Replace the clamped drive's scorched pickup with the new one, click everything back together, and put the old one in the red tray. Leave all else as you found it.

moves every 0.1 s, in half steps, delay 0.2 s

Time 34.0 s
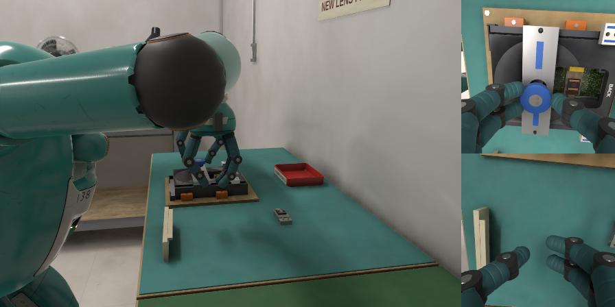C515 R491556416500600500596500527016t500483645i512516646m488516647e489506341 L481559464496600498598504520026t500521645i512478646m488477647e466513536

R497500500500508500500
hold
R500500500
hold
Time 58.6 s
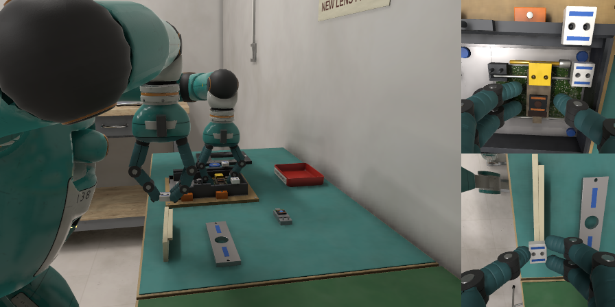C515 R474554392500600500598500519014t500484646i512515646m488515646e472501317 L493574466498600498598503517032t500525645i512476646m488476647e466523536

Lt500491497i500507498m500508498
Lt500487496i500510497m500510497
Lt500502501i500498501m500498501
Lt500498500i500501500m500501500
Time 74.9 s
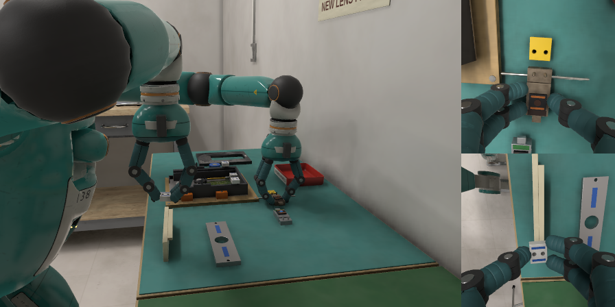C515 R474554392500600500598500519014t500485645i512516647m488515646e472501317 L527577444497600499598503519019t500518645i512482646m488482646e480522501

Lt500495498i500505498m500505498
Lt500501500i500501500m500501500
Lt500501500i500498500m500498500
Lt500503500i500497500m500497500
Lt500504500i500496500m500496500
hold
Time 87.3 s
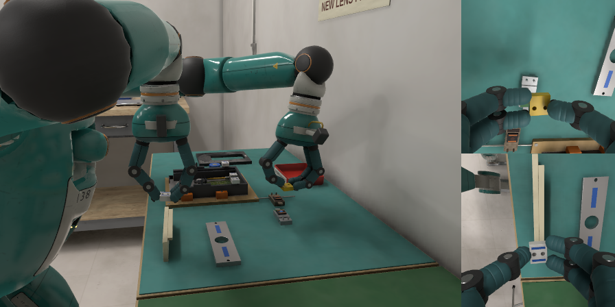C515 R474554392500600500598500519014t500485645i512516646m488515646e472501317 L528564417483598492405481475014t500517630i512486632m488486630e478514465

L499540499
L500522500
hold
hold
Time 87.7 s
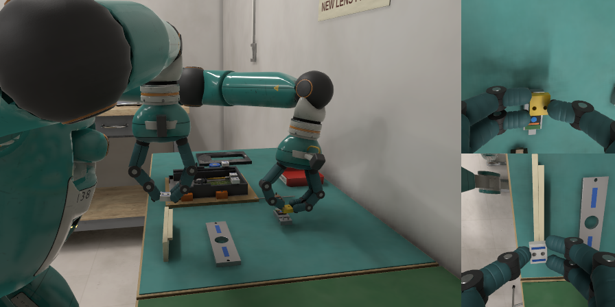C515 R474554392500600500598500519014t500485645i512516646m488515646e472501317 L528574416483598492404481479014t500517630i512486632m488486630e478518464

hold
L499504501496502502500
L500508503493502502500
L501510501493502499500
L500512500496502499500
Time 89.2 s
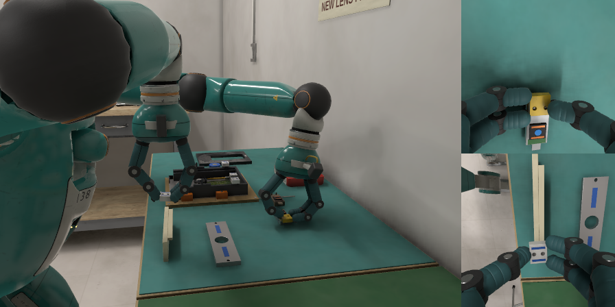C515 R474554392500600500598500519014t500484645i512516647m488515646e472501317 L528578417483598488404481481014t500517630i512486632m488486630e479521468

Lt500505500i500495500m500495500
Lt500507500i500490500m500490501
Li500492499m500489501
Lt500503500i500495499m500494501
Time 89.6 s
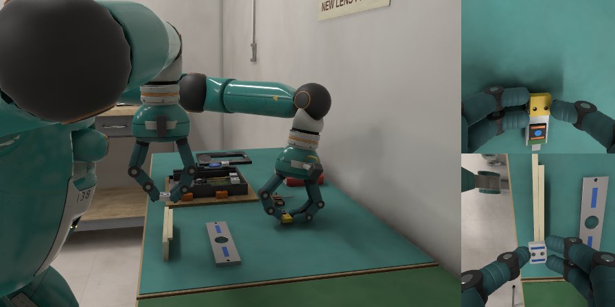C515 R474554392500600500598500519014t500484645i512515647m488515646e472501317 L528578417483598488404481481022t500521630i512482632m488483629e479521468

hold
hold
L500494500
L500482500m500501500
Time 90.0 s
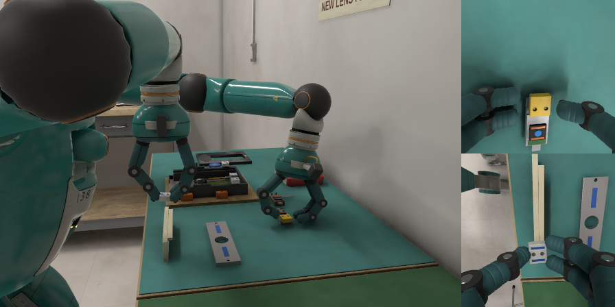C515 R474554392500600500598500519014t500484645i512515647m488515646e472501317 L528578417483598488404481481033t500526630i512476631m488475630e479521468

L500474503
L499476504500500497500
L499480507504500493500
L497484511507500490500
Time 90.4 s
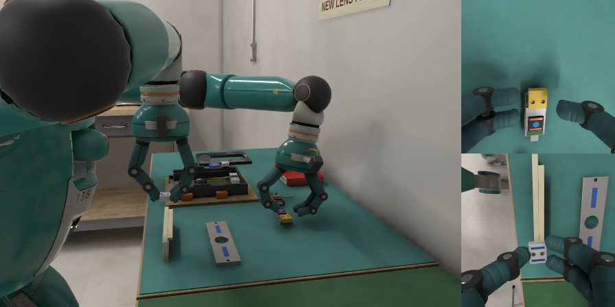C515 R474554392500600500598500519014t500484645i512515647m488515646e472501317 L528574417484598488404482481033t500526630i512476631m488476630e479519470

L495488514508500489500
L495490517508500489500
L495488517507502487500
L495486517508502486500
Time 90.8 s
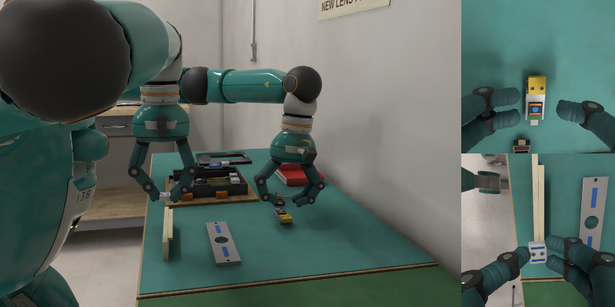C515 R474554392500600500598500519014t500484645i512515647m488515646e472501317 L528571420491599494402490480033t500526630i512476631m488476630e480518476

L495488517507500487500
L496490513507500490500
L497494509506500494500
hold
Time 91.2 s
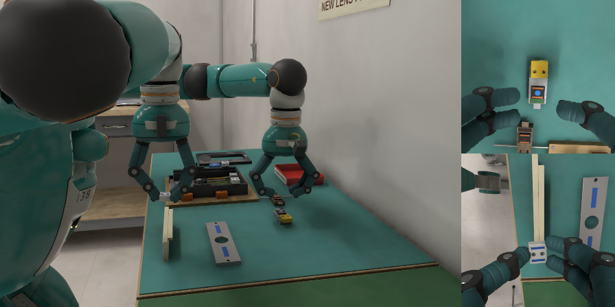C515 R474554392500600500598500519014t500484645i512515647m488515646e472501317 L527568424502600500402502481033t500526630i512476631m488476630e481515484

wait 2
Lt500501502i500498502m500498503
Lt500511511i500488511m500488511
Lt500527516i500470516m500470516
Lt500542512i500463513m500463513
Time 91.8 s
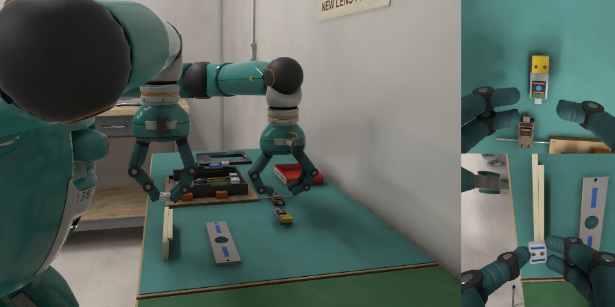C515 R474554392500600500598500519014t500484645i512515647m488515646e472501317 L526567424503600501402503481035t500527632i512474632m488474632e481515484

Lt500532506i500469506m500468506
Lt500523499i500483500
Li500489498m500489498
Li500494499
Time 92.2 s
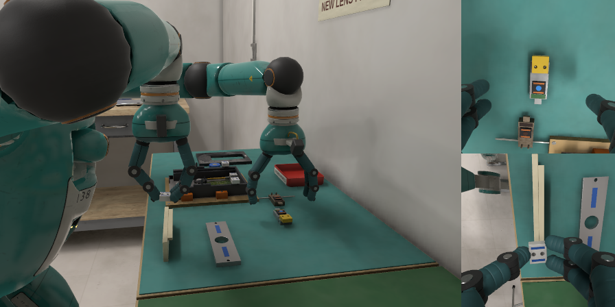C515 R474554392500600500598500519014t500484645i512515647m488515646e472501317 L526567424503600501402503481117t500568647i512434648m488434648e481515484

Lm500496499
Lt500491500i500510500m500508500
Lt500487500i500512500m500512500
Lt500488500i500511500m500511500
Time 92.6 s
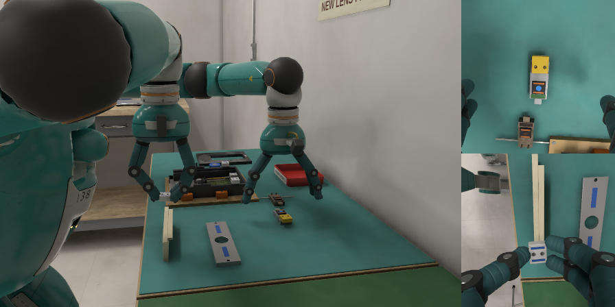C515 R474554392500600500598500519014t500484645i512515647m488515646e472501317 L526567424503600501402503481126t500575645i512427647m488426646e481515484

Lt500492499i500510499m500510499
Lt500494500i500511500m500511500
Lt500494500i500511500m500511500
Lt500494500i500512500m500512500
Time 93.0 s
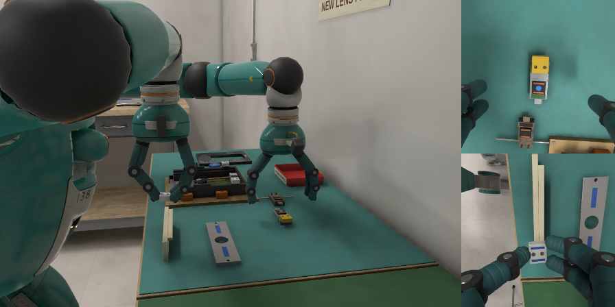C515 R474554392500600500598500519014t500484645i512515647m488515646e472501317 L526567424503600501402503481100t500560646i512443647m488442647e481515484

Lt500493500i500511500m500512500
Lt500492500i500511500m500512500
Lt500492500i500512500m500512500
Lt500491500i500512500m500512500
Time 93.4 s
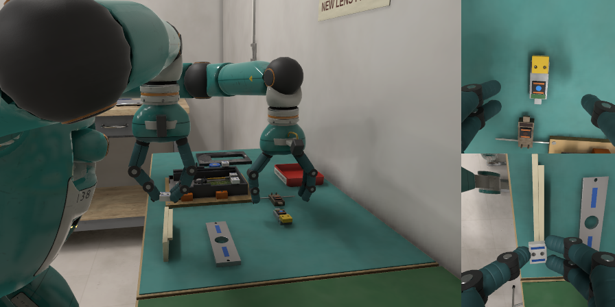C515 R474554392500600500598500519014t500484645i512515647m488515646e472501317 L526567424503600501402503481079t500552646i512457647m488457647e481515484

Lt500491500i500512500m500512500
Lt500491500i500506500m500506500
Lt500489500i500506500m500505500
Lt500488500i500504500m500504500
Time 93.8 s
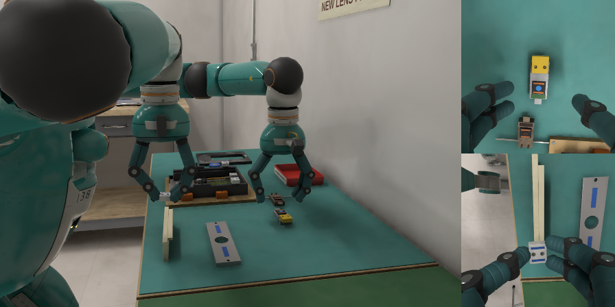C515 R474554392500600500598500519014t500484645i512515647m488515646e472501317 L526567424503600501402503481054t500542646i512470647m488471647e481515484

Li500501500m500501500
Lt500497499i500505499m500505499
Lt500497500i500501500m500501500
Lt500497499i500502499m500502499
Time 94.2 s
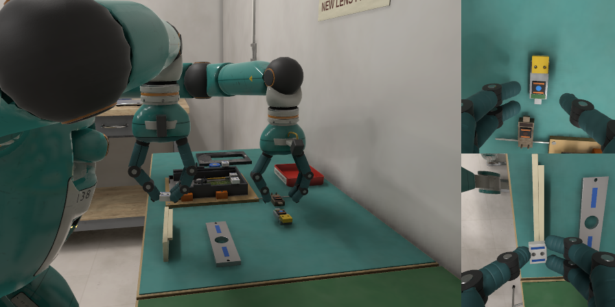C515 R474554392500600500598500519014t500484645i512515647m488515646e472501317 L526567424503600501402503481038t500529646i512474647m488474647e481515484

Lt500494499i500503499m500503499
Lt500499500i500501500m500501500
Lt500497500i500502500m500502500
Lt500500501i500498501m500498501
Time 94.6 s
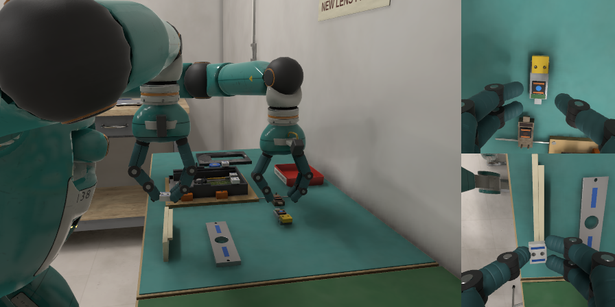C515 R474554392500600500598500519014t500484645i512515647m488515646e472501317 L526567424503600501402503481030t500525645i512478646m488478646e481515484

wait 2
L500508500
L500516500
L500520500
L501520501
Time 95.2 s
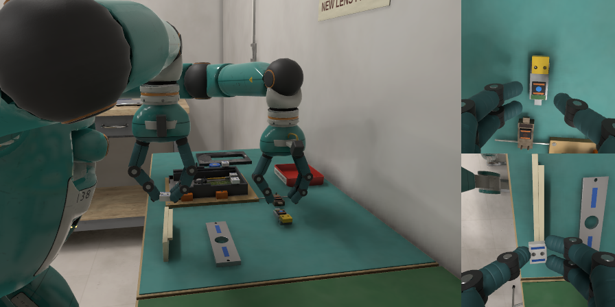C515 R474554392500600500598500519014t500484645i512515647m488515646e472501317 L526569424503600501402503481032t500525646i512476647m488476647e481516484

hold
L500504500
hold
hold
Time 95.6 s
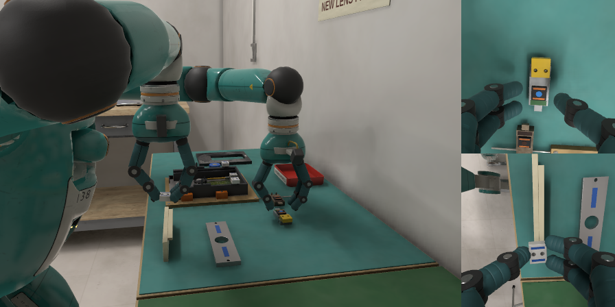C515 R474554392500600500598500519014t500484645i512515647m488515646e472501317 L526572424503600501402503481032t500525646i512476647m488476647e481517484

L500512500499500499500
L499522501
L499526501
L500522500
L499514499
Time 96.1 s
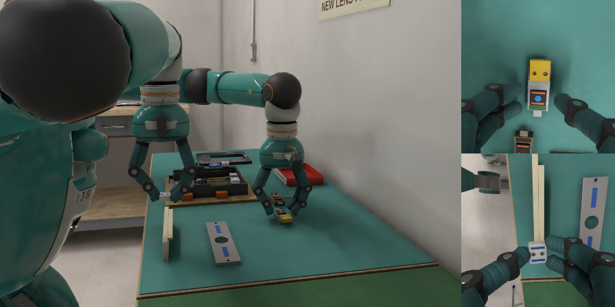C515 R474554392500600500598500519014t500484645i512515647m488515646e472501317 L526576424503600500402503481032t500525646i512476647m488476647e481519485

hold
Lt500501500
hold
Lt500497500i500505500m500504500
L501502499t500492501i500508500m500508500
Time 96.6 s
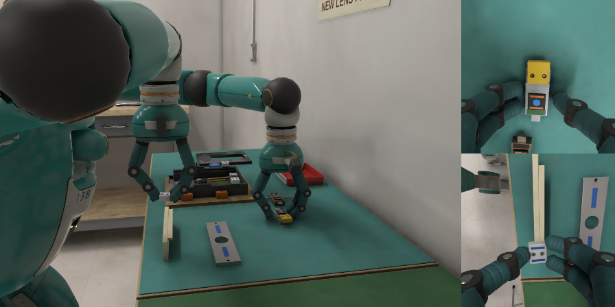C515 R474554392500600500598500519014t500484645i512515647m488515646e472501317 L526577424503600500402503481032t500525645i512476647m488476647e481520485

L503498500t500497499i500503499m500503499
L503498500t500491498i500507498m500507498
Lt500487496i500510497m500510497
Lt500488496i500510497
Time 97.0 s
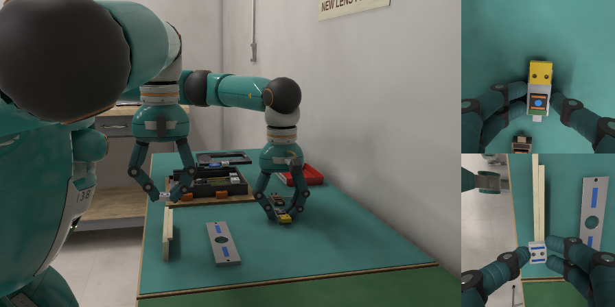C515 R474554392500600500598500519014t500484645i512515647m488515646e472501317 L526577424503600500402503481022t500520645i512481646m488481646e481520485

Li500510497
Lt500489496m500510497
L500498500
L500488500
L500480500
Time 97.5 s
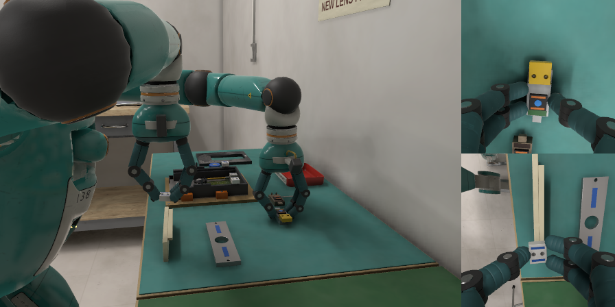C515 R474554392500600500598500519014t500484645i512515647m488515646e472501317 L526576424503600500402503481019t500518645i512482646m488482646e481520485

L500476500
L500478500
L500486500
hold
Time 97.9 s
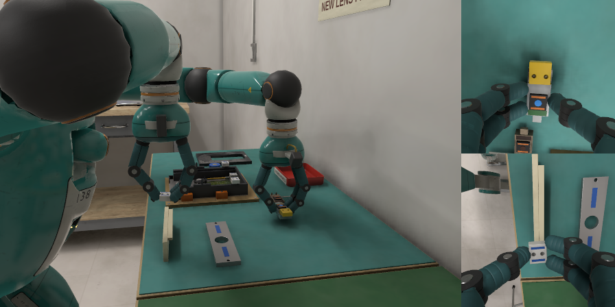C515 R474554392500600500598500519014t500484645i512515647m488515646e472501317 L526572424503600500402503481019t500519645i512482646m488482646e481517485

hold
hold
L501488501
L502476504
L506476511
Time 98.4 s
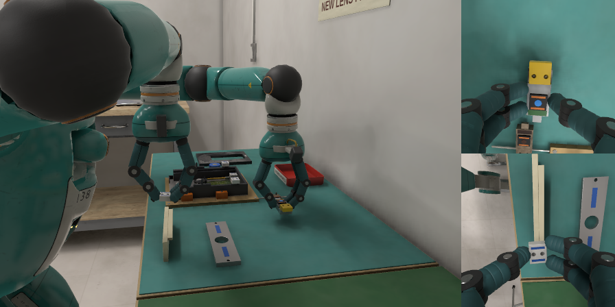C515 R474554392500600500598500519014t500484645i512515647m488515646e472501317 L526571424503600500402503481019t500519645i512482646m488482646e481516485

L509484522
L518490539
L527496553
L534502571
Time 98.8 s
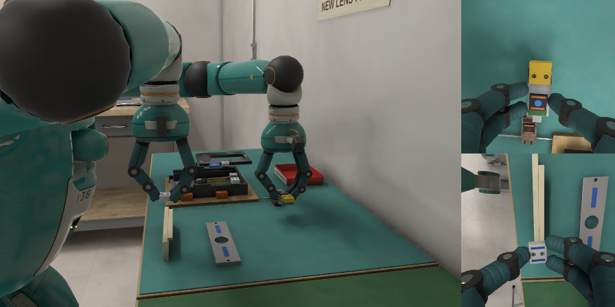C515 R474554392500600500598500519014t500484645i512515647m488515646e472501317 L528566428503600500402503481019t500519645i512482646m488482646e481514488

L539502584
L539500584
L537500577499500501500
L531504563
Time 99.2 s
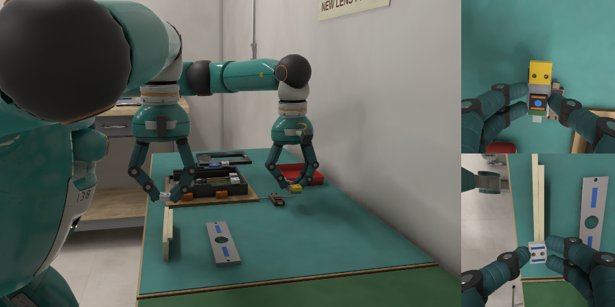C515 R474554392500600500598500519014t500484645i512515647m488515646e472501317 L536566444503600500402503480019t500519645i512482646m488482646e481514498

L524508548
Rt500506499i500495498m500495499 L515522531
L509536520
L504538510
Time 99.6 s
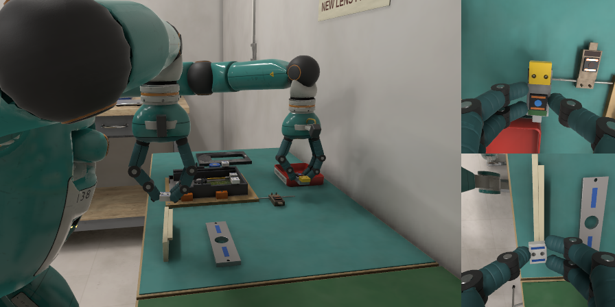C515 R474554392500600500598500519014t500484645i512515647m488515646e472501317 L542567457503600499402502481019t500519645i512482646m488482646e480515502

L502532504
L500518500
hold
hold
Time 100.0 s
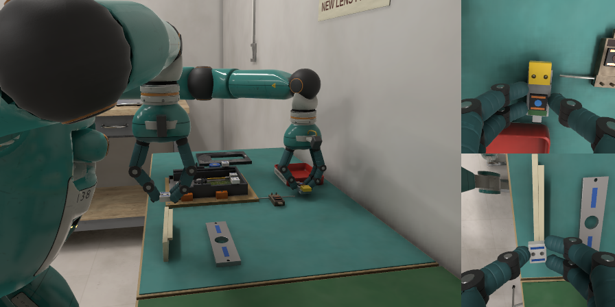C515 R474554392500600500598500519014t500484646i512515646m488515647e472501317 L543575459503600500402502480019t500519645i512482646m488482646e480519503

hold
L496506499500500497500
L492510500
L490508502
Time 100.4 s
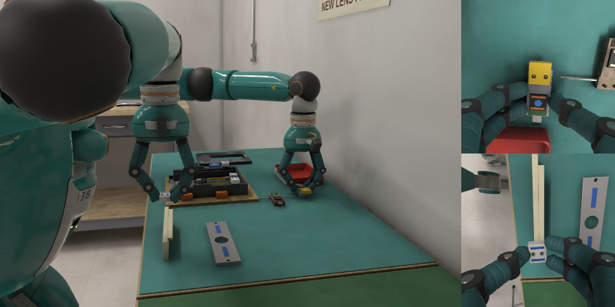C515 R474554392500600500598500519014t500484646i512515646m488515647e472501317 L542576459504600499402503481019t500519645i512482646m488482646e480519504

L492506500
hold
L500504500500500500500
L500504500
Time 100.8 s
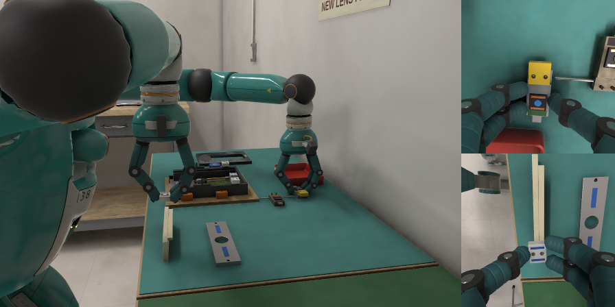C515 R474554392500600500598500519014t500484646i512515646m488515647e472501317 L541577459504600499402504481019t500518645i512482646m488482646e480520506

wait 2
L497504500
L496502499
L494502500e497510506
L494502500
L494502500
L496502499
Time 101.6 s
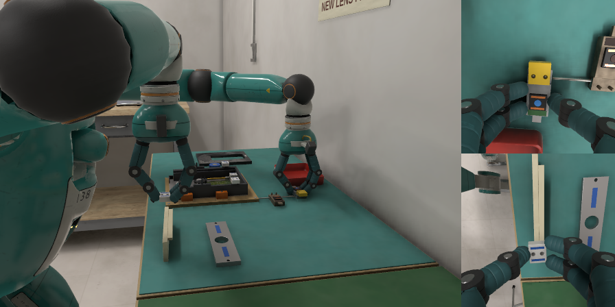C515 R474554392500600500598500519014t500484646i512515646m488515647e472501317 L540577459504600499402504481019t500518645i512482646m488482646e479521506

L497502500
hold
hold
Rt500507497i500497499 L493502499
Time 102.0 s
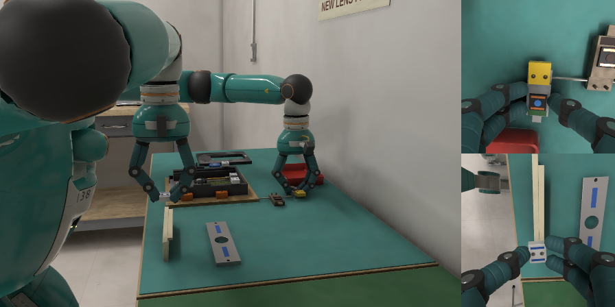C515 R474554392500600500598500519014t500484646i512515646m488515647e472501317 L539577459504600499402504480019t500518645i512482646m488482646e479521507

L483502498
L476502496
L472502495
L469502495
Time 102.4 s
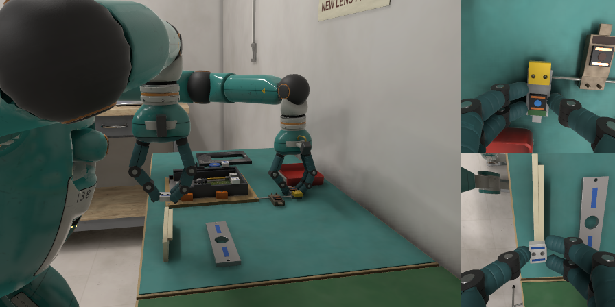C515 R474554392500600500598500519014t500484646i512515646m488515647e472501317 L536577458504600500402504481019t500518645i512482646m488482646e479521509

L467502494
L467502494
L469502495i500511496
L473502496
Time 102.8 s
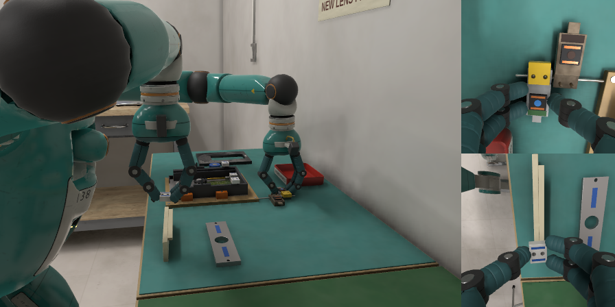C515 R474554392500600500598500519014t500484645i512516646m488515647e472501317 L529577457504600500402504480019t500518645i512482646m488482646e478522513

L479502496
L490502499500500500500
L500502500
L514502503
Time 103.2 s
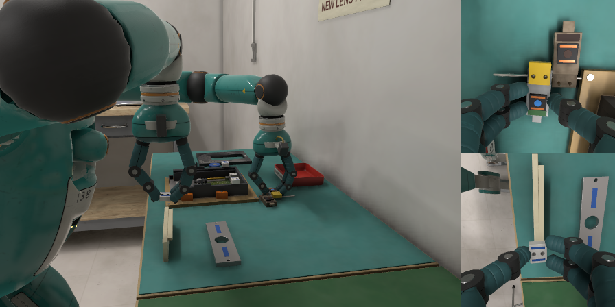C515 R474554392500600500598500519014t500484645i512516646m488515647e472501317 L525577456504600499402504481019t500518645i512482646m488482646e477522516

L524502504
L528502505
L530502506
L530502506
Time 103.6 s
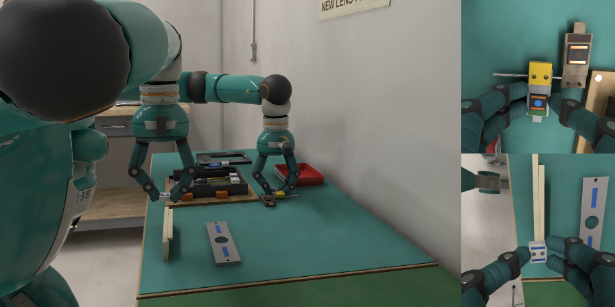C515 R474554392500600500598500519014t500484645i512516646m488515647e472501317 L529577457504600499402504481019t500519645i512483646m488482646e477522514

L527502504
L517502502
hold
hold
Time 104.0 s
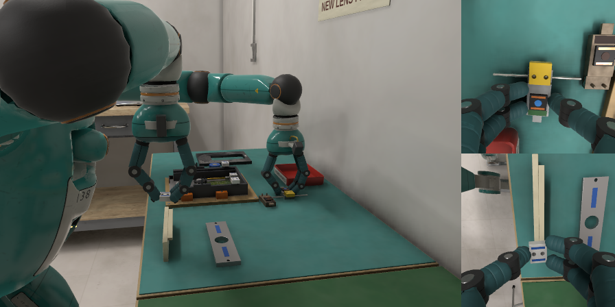C515 R474554392500600500598500519014t500484645i512516646m488515647e472501317 L533577458504600499402504481019t500519645i512483646m488482646e478521511

L503486500
L503466500
L501448499
L499440499500498500500
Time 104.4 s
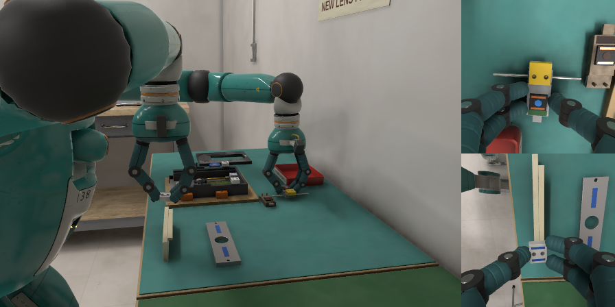C515 R474554392500600500598500519014t500484645i512516646m488515647e472501317 L534573458504600500402504481019t500519645i512483646m488482646e478520511

L496444502500490500500
L494454503500484500500
L490474502499480501500
L489490500499476501500
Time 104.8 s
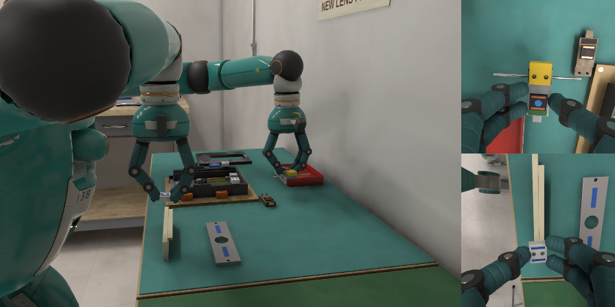C515 R474554392500600500598500519014t500484645i512516646m488515647e472501317 L533562458504600500404504474019t500519645i512483646m488482646e478513511

L486498503499472501500
L485500505499466501500
L483500503500464503500
L483500503500464503500
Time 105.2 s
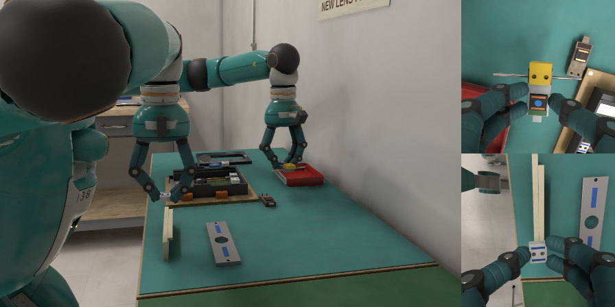C515 R474554392500600500598500519014t500484645i512516646m488515647e472501317 L530560458504600499411503454019t500519645i512483646m488482646e478513513

L482500502499466501500
L483500503499466501500
L483500503499464501500
L483500503500464503500
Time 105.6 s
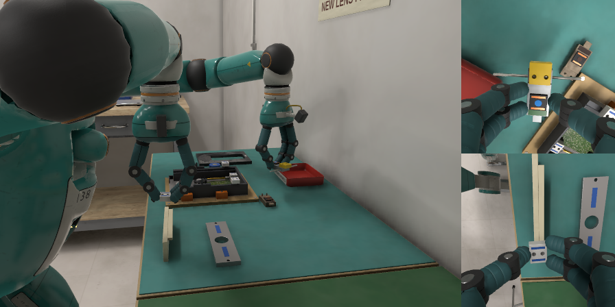C515 R474554392500600500598500519014t500484645i512516646m488515647e472501317 L526560459502600499427501432019t500519645i512483646m488482646e477513516

L483500503500464503500
L483500503500464503500
L483500503500464503500
L483500503499464501500
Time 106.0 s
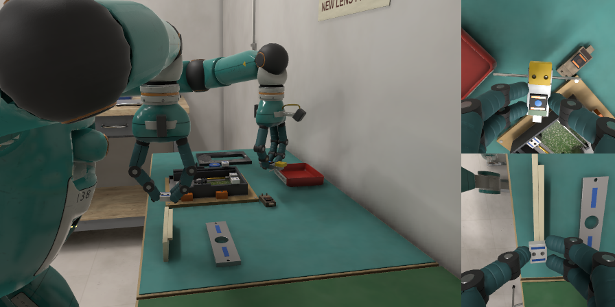C515 R474554392500600500598500519014t500484645i512516646m488515647e472501317 L522560460500600499449500414019t500519645i512483646m488482646e476514518

L483500503499464501500
L483500503501466501500
L483500503501466501500
L483500503500464503500
